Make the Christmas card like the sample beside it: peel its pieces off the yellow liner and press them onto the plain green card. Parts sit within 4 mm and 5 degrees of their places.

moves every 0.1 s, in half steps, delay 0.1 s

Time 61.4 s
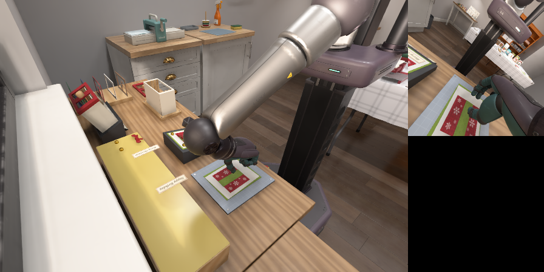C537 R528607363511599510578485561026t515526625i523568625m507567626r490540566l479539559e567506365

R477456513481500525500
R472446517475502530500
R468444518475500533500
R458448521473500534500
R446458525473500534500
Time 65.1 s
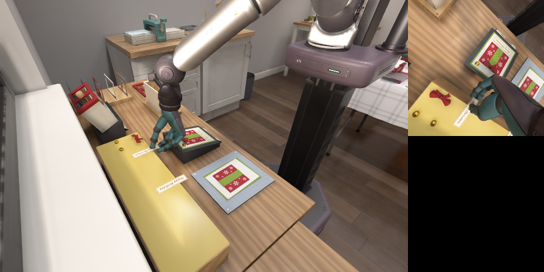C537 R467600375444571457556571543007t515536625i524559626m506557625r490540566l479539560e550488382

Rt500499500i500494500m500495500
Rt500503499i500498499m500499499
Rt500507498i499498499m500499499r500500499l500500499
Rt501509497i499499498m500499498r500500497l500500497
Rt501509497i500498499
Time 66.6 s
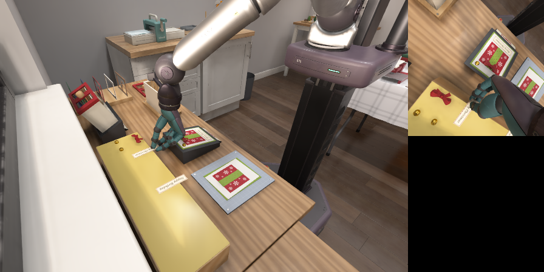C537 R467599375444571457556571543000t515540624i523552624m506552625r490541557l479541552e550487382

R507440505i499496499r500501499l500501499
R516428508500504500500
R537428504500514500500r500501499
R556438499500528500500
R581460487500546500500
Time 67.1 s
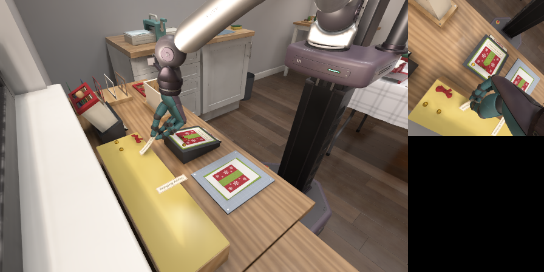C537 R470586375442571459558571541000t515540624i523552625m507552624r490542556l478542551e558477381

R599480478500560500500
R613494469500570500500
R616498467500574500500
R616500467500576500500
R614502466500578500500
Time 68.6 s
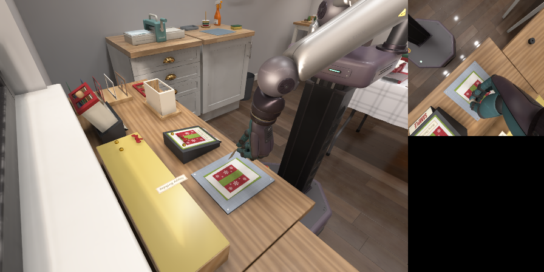C537 R532596366453571553547571448000t515540624i523552625m507552624r490542556l478542551e610488359

R531558488498512501500t500509497i499495498r500501500
R528548478498506501500
R521536481
R513526487
hold
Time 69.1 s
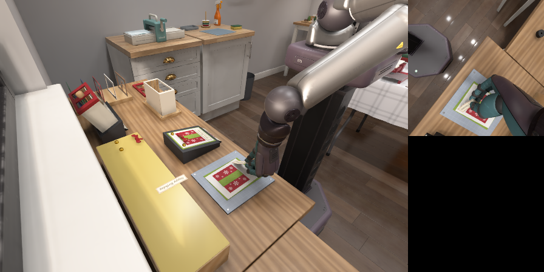C537 R538607363457571556543571444000t515540624i523552625m507552624r490543556l478542551e613496357

R502504499
hold
R501500502
hold
hold
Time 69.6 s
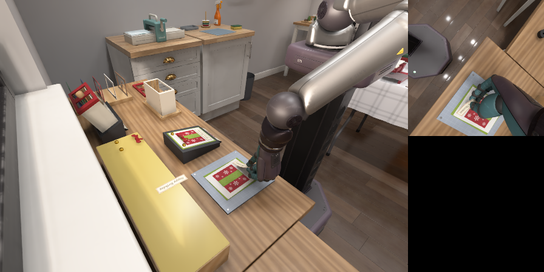C537 R539609362457571556543571444000t515540624i523552625m507552624r490543556l478542551e613496357

hold
R501502502496500495500
R501504502491500492500
R502508503480500485500
R501510504473502478500
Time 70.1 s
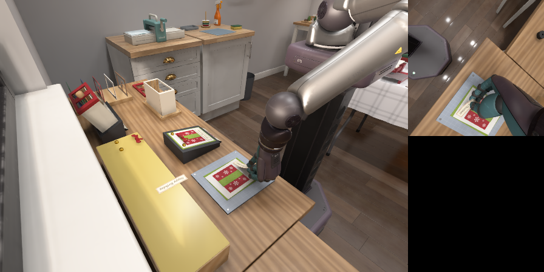C537 R539609362459574554545568442000t515540624i523552625m507552624r490543556l478542551e609494357

R498508507466502473500
R495504507462500471500
R495502507462500471500
R495500507462500471500
R495500507462500471500
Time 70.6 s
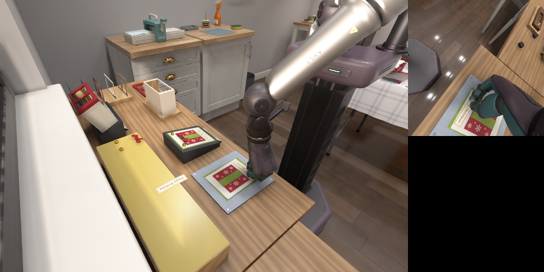C537 R539612362475591533556541428000t515540624i523552625m507552624r490543556l478542551e587486362

R495498509462500471500
R493498511462500471500
R493500511462500471500
R493502511462500471500
R493504511462500471500
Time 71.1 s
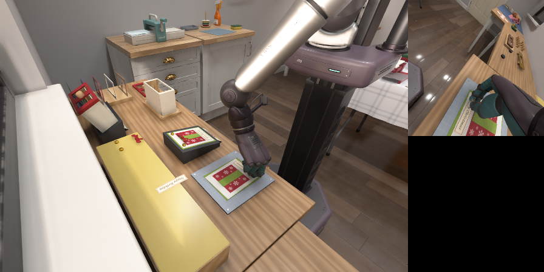C537 R539612362496600506561507421000t515540624i523552625m507552624r490543556l478542551e566486370

R495504509469500476500
R497506505475500481500
R500506503486500488500
R501506502i498494497
hold
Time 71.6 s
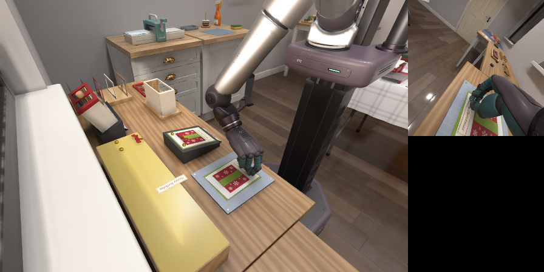C537 R538612363510599487560483422000t516540624i523552625m507552625r490543556l478542551e555491376

hold
R503508500t500507498i499495498m499496498
R503510500t500505499m499497498
R503512500t500504499i500496499
R503514500t499502500i500497499m500498499r500500501l500499501
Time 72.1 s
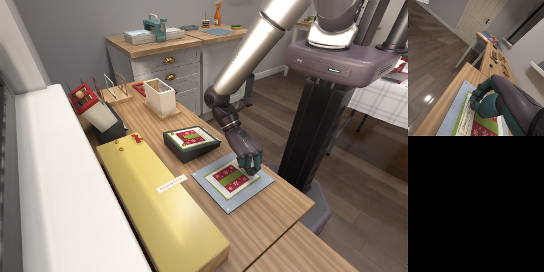C537 R538612363511598486560483422000t516541624i523553625m506553625r490543556l478542551e555491376

Rr500499502
R504510499t499501500i499497499m500498499r500499501
R506510498t499500500i500499500m500499500r500500499
R506510495t500498500i500501500m500501500l500501499
R509508493t500496500i500503500m500503500
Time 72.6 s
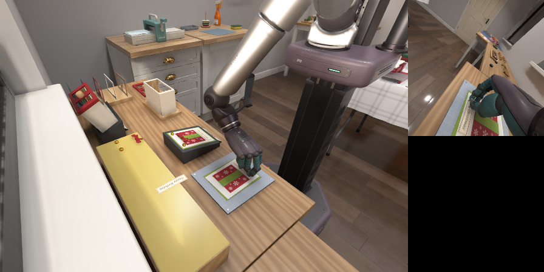C537 R538613363511598486560482422000t516541624i524554626m506554626r490542557l478541552e555491376

R509508493t500494500i500506500m500505499
R511508491t499485500i500513500m499513499r500498503l500500502
R511506491t498482501i500514500m500511500r500498506l501498505
R514506492t498481501i500515499m500507500r500500505l501498506
R513504490t497480503i500512500r500500503l501499503
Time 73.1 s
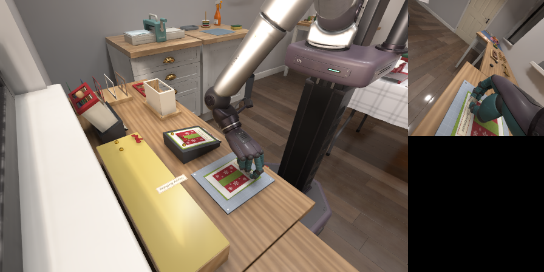C537 R539613361511598486560483422018t516533622i523565625m506567625r490541560l478541554e556491376

R509506495t498484502i500501500r500500502l500500502
Rt498487502i500496500r500500502l500500502
R499508508t498488502r500500502
R489510519t497489502i500497500r500500502
R481510530t497490502
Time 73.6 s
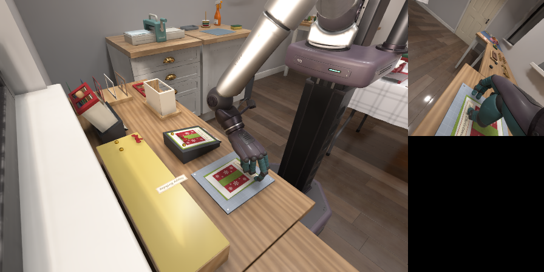C537 R540612360511598486560482422028t516525623i523568625m506567625r490541564l478540558e556491376

R473510539r500499501l501499501
R469508545t498487503r500499501
R467506546t498483503
R479498535t498482503
R494490515
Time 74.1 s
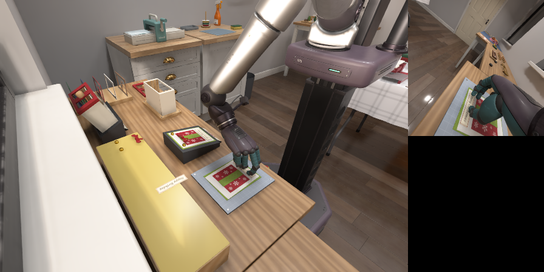C537 R534612367511598486560482422024t514528624i523567625m506567625r490540566l479539559e551492379

R518488484t499485502
R541490455
R554496437t502507499
R552502436t502513498
R535512457t502513498
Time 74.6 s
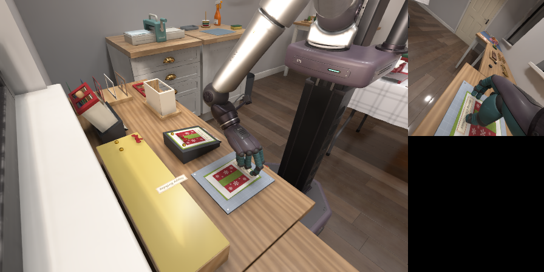C537 R540611360511598487560483422036t514516626i523567625m506567625r490540566l479539559e557489375

R515518483t501507499
R494516512
R483510526
R479502532
R481490530
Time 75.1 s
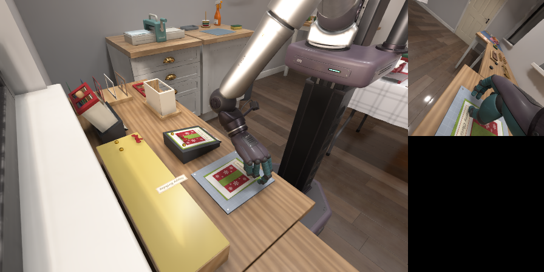C537 R541613358511598487560483422020t515532623i523567625m506567625r490540566l479539559e557490375

R486476521t499492502
R493468513
R497474505t500499500
R501486504
hold
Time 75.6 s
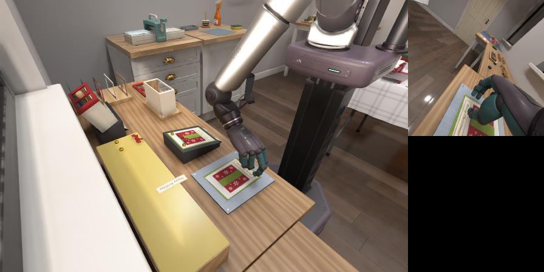C537 R539608362511598487560483422027t515525624i523567625m506567625r490540566l479539559e557487377

R501498502
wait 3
Ri500502501m500499500
Rt500491502i499512503m499493496
Rt500478502i497523502m499481478
Rt500471500i496532498m499479462
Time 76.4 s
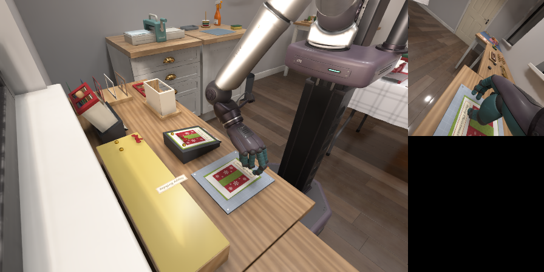C537 R539608361511598487560483422036t515517626i522579628m506558618r490540566l479539559e557487377

Rt500471497i495526496m500487460
Rm500495475
Ri496506498m501498489
Rm501499494
hold
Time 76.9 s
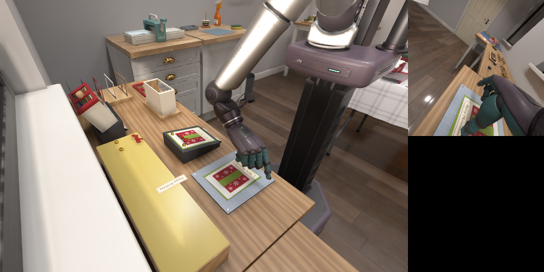C537 R539608361511598487560483422071t515489623i516606624m506543577r490540566l479539559e557487377

Ri499500500
R498496501500502500500t500513501i499485502
R494488502501504502500t500516500i499484501
R490474503505510503500t500514498
R482458504511516507500t500510492i500489488
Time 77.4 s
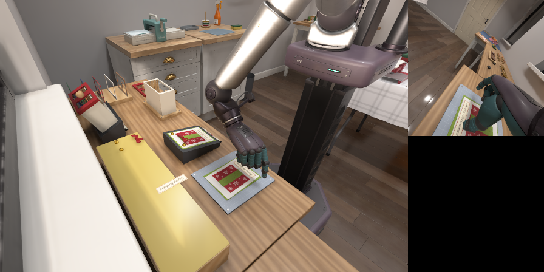C537 R538607361510599487558484420048t515503623i515590625m506544575r490540566l479539559e557485377

R477446503515522509500t501512485i501488483e542450498
R470436504516524510500t501510485i502490484
R464436503515526509500t501511490i501491493
R457444503513528507500t501510495i501490498
R449458507511530507500t501508499i501489500
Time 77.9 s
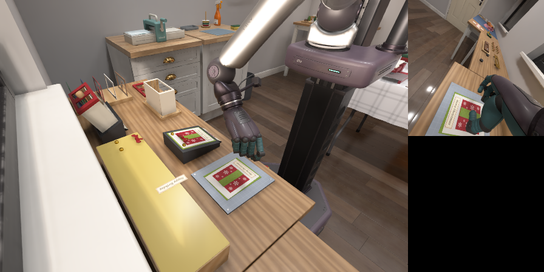C537 R531594362502600497544496410023t516520607i516573608m506544575r490540566l479539559e566474378

R438474508507532505500t501508500i501495500
R431486509502534503500t500499500i500499499
R423494509501534502500t500501499i501496498m500500498r500500499l500500499
R423498509500534500500i500498500m500500499r500500501l500500501
R423500509500534500500t500503500
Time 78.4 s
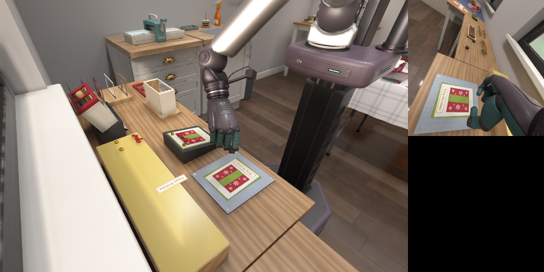C537 R516591364500600500520500402014t517525606i518565607m506544573r490540565l479539559e563473380

R423500509500536500500t500501500i500499500m500500501r500500501l500500501
R422500511500536500500t501507498i501493497m500500498r500500498l500500498
R422498511498534501500t500501500i500499500m500500501r500500499l500500499
R422498511498534501500t500501501i499502501
R425498511498534501500r500500501l500500501
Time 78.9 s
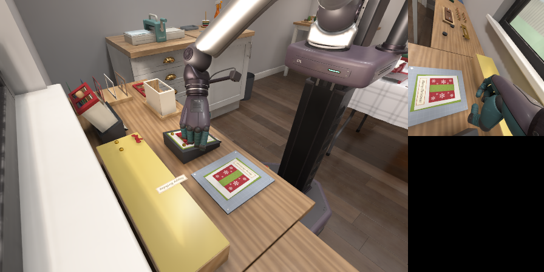C537 R499591365501600500494500400009t517529606i518563607m507543574r490540565l479539559e557477382

R423498509500534500500
R423498509501534502500i500501500
R423500509501534502500
R423498509498534501500
R423498509498536501500
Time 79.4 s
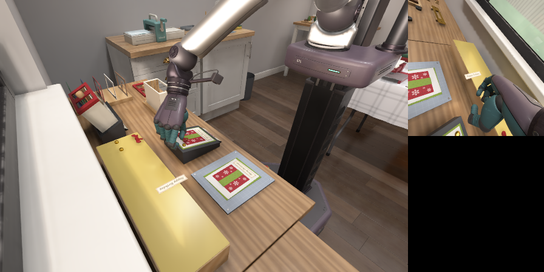C537 R482591367501600500469500405011t517529607i518566608m506543574r490540566l478539560e552481383

R423498509498536501500
R423498509501534502500
R423500509501534502500
R423498509501534502500
R423498509498534501500
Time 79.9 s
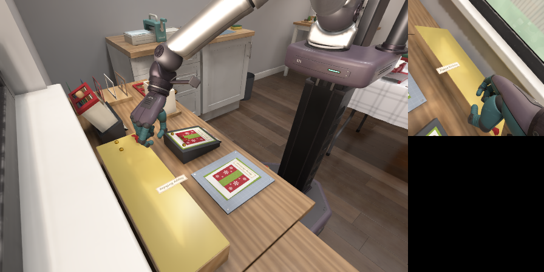C537 R465591369501600500445501416011t517529607i518566608m507543574r490540566l478539560e547487385

R425498508498534501500
R426502510498534501500
R428506509500532500500
R432514508501526502500
R437520507501522502500
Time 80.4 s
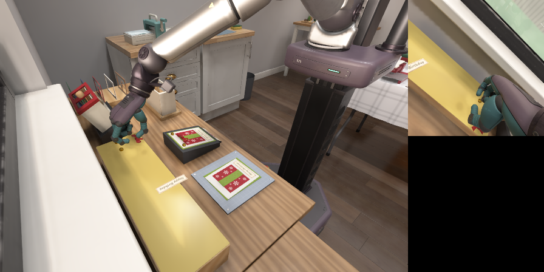C537 R449592370501600500427501432011t517529607i518566608m506543574r490540566l478539560e542496386

R447524506500516503500
R461520505498512501500
R474514505
R487508503
hold
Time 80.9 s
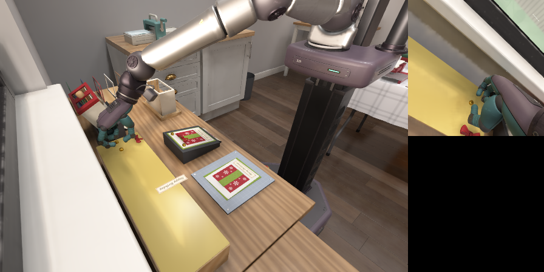C537 R440596371500600500421500438011t517529607i518566608m506543574r490540566l478539560e538504389

R500500503
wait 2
R501500502
R501504502500502500500
R501508502
R501512502
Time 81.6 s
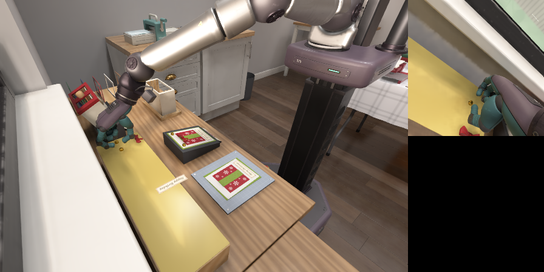C537 R440598371500600500421500439011t517529607i518566608m507543574r490540566l478539560e538505389

R503512500
R501512502
R501512502
R501512502
R501512502
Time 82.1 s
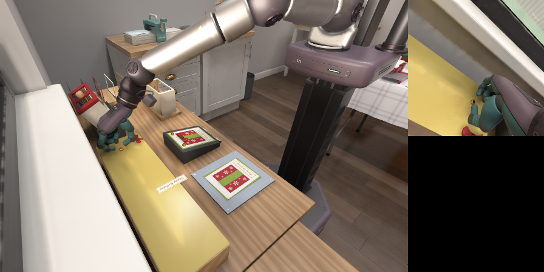C537 R440600371500600500421500439011t517529607i518566608m506543574r490540566l478539560e538507389

R501512502
R501512502
R503512500
R503510500
R501498502
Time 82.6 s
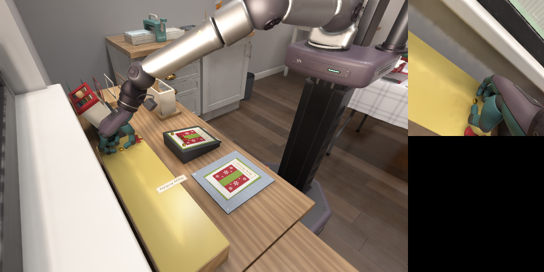C537 R440603371500600500421500439011t517529606i518566607m506543574r490540566l478539560e537509390

Ri500500501
Rt501499500
hold
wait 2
Rt500505500i500495500
hold
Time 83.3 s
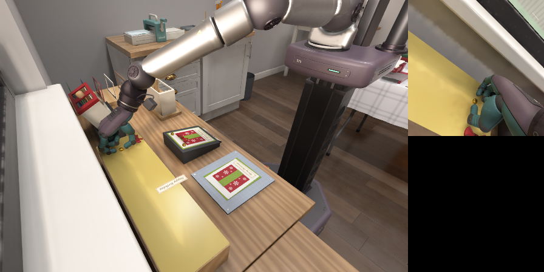C537 R440602371500600500421500439010t518529606i518564608m507543574r490540566l478539560e537509390

hold
Rt500502500i501495500
Rt500502500
R503498500t500497500i501495500
Ri500495500
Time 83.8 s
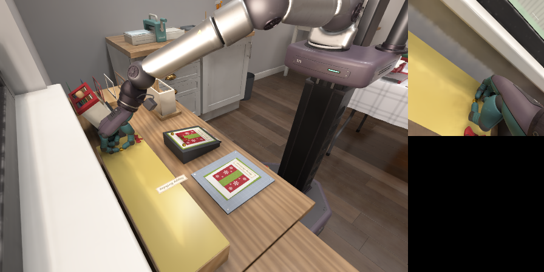C537 R440602371500600500421500439003t518533606i519557608m507543574r490540566l478539560e537509390

Rt500500499i499500500
Rt500504499i500498499m500500498r500500499l500500499
R502500503t500505499i500498498m500500497r500500497l501500497
Rt500504499m500500497
Ri501497498m500500497r500500497
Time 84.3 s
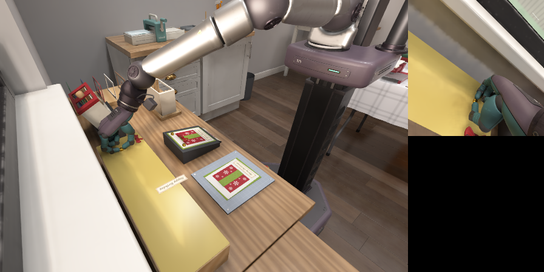C537 R440602371500600500421500439001t518534606i518557608m507544572r490540563l479539557e537509389

Ri501496498m500500497r500500497l500500498
R501502502m500500497l500500498
Rt500503499m500500497r500500497l500500498
Rm500500497r500501498l500501498
Rm500500497
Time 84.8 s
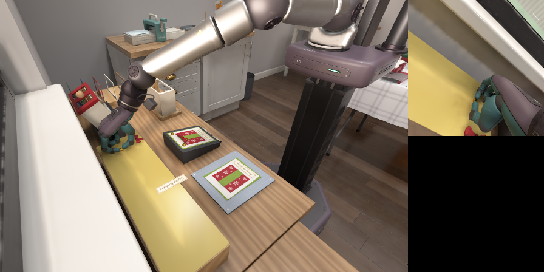C537 R440602371500600500421500439001t518534606i519557608m507544567r491540560l479539554e537509390

Rr499501498l500501498
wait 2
R501498502m500501499r500502499l500501499
R501494502
R501488502
R503480500
R509468498
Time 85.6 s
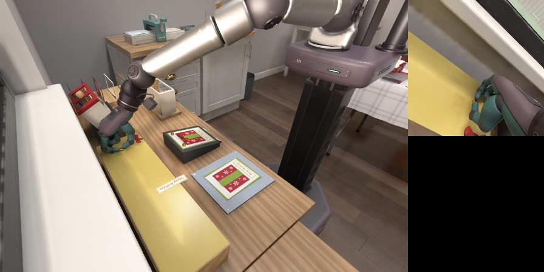C537 R440602371500600500421500439001t518534606i519556608m507545564r490543557l478541552e538508389

R519462495t500501499i500498499m500500501r500499501l501500501
R543464487m500499502r500499502l501499502
R571470477m500499503
R598482466r500500502l500499502
R614492461
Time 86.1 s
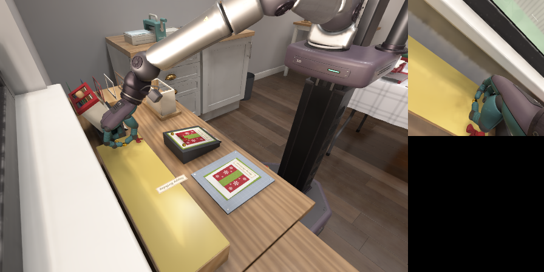C537 R448595368500600500421500439001t518534606i519557608m507544567r490542559l479540554e545497383

R623500459
R626502459
R626502459
R625500458t500502499i501497499e583456463
R625502458t500503498i501496498r500500499l500500499e587466462
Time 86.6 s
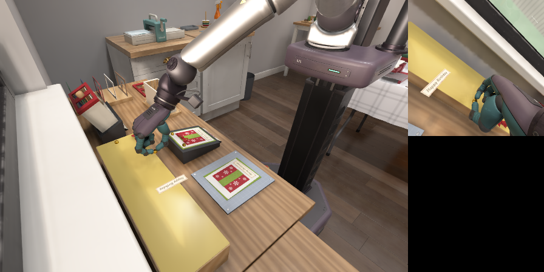C537 R474595359500600500421499439001t518534606i519557608m507544567r490542560l478540555e562484374

R625502458t500502499i500497499e591470464
R624502461l501500500e591476467
R620504462r500500501e593482470
R608516466
R593532470
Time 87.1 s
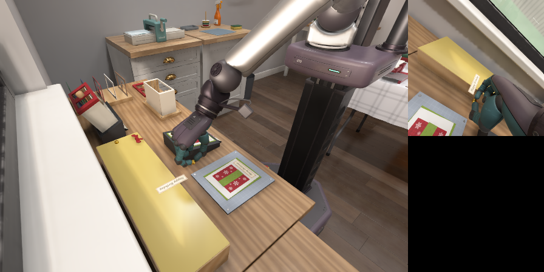C537 R501595349500600500421500439001t518534606i518556608m507544567r490542560l479540554e582479367

R574550477
R558564483
R549572487e543572464
R541570488e541572468
R532556492
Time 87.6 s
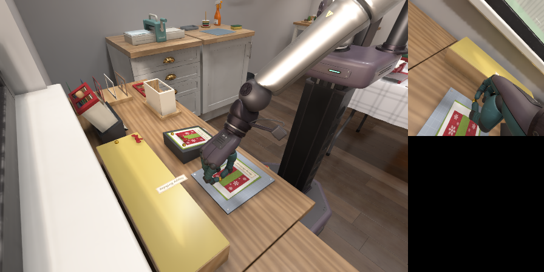C537 R515608344500600500421500439001t518534606i518556608m507544567r490542560l479540555e593491359

R522538495
R512520499
hold
R503502500
R501500502
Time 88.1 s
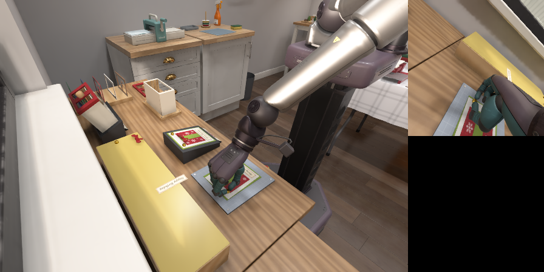C537 R519614343500600500421500439001t518534606i518556608m507544567r490542560l479540555e596496357

hold
hold
R498506504
R495512507
R495516507
R498514504
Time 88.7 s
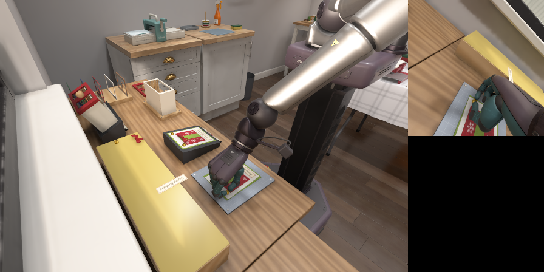C537 R519616343500600500421500439001t518534606i518556608m507544567r490542560l479540555e596498357

R500510503
R501508502
Rt500501500i500499500
Rt500499500i500501500
Rt500496500i500503500
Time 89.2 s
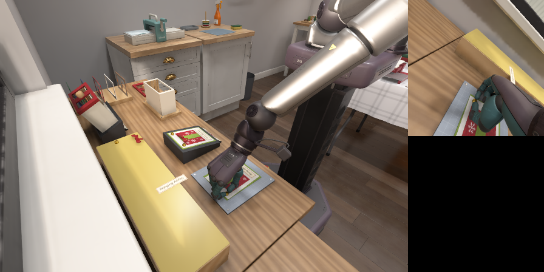C537 R519618344500600500421500439001t518534606i518557608m507544567r490542560l479540555e595500357

Rt500495501i499504500
hold
Rt500498501
R501490502t500498501i500501500
R501482502t500503501i501495500m500500507r500499506l500499505
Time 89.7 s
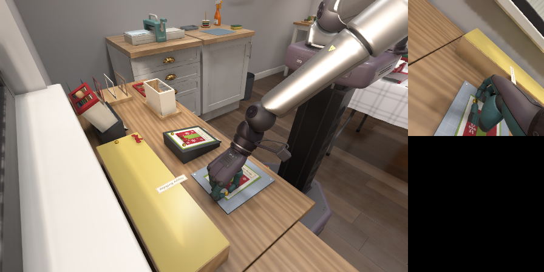C537 R519618343500600500421500439007t518530606i518561608m507544567r490542560l479540555e595500357

Rt500504500
R500490503t500505500i501495500
Rt500504500i501495500
Ri500495500
Rt500503500
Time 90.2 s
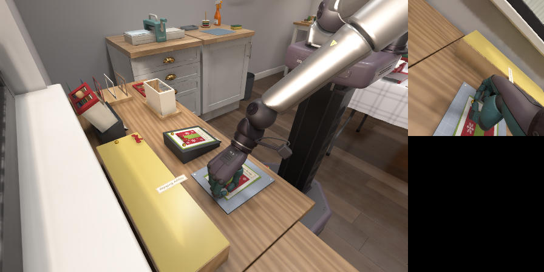C537 R518616343500600500421500439000t518536607i519553608m507544574r490541566l479539559e595498357

Rt500503500
Rt500503500
Rt500505499
R501504502t500505499
R501508502t500502498i501497498m499500499r500500499
R501512502t500502498m500500497r500500497l500501498
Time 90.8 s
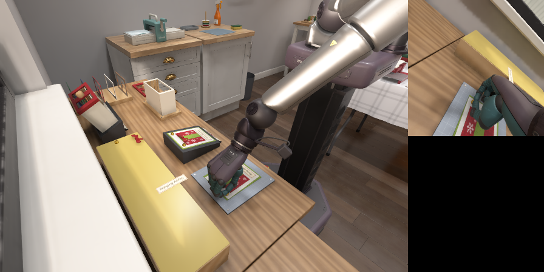C537 R518616343500600500421500439000t518540607i519552608m507544574r490541566l479539559e595498357

R501516502i501496498
Rt500504498i500496498m500500497r500500497l501500497
R502510503m500500497r500500497l501500498e505514496
R502498503m500500497l501500498e504502499
R501486504m500500497r500500497l500500498e504488502
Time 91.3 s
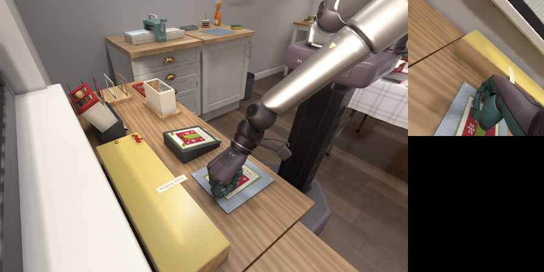C537 R518617343500600500421500439000t517539605i519551606m507544570r490541562l479540556e595499357

R501484504t501504499m500500497l500500498e502486503
Rm500500497r500500497l500500498
Rm500500497r499501498l500501498
R500496503m500501498
Rl500501499
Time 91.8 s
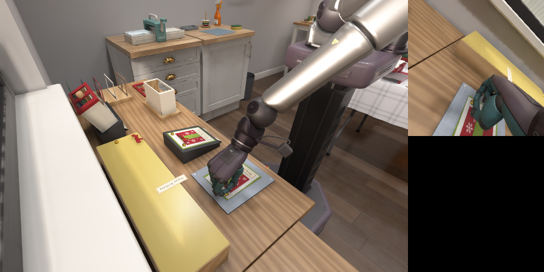C537 R519615343500600500421500439000t517540606i519550607m507544565r490541558l479540553e596497357

R500496503r500501499
R495484504t501500499i500501499m500500502r500500501l500500501
R489466506t500494501i499509500r500499504l501498503
R480436510t500491500i498514501m500500506l501498506
R470412514t499490501i498513501m500499504l500500504e470414534
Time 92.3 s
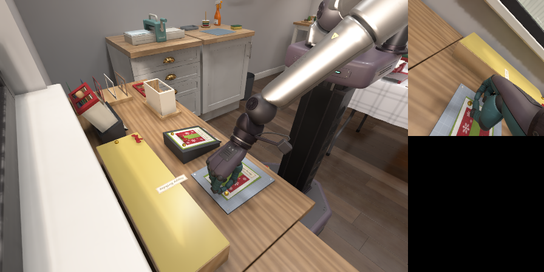C537 R517610344500600500421500439001t518535606i518558607m507545567r490540561l479539556e594492359

R458400521t500493501m500500503r500500502l500500503e463404544
R446402525m499499505r500500502l500500502e453410550
R428426534t500499500r500500502
R410450541501498502500r500500502
R395476547m500500501r500500502
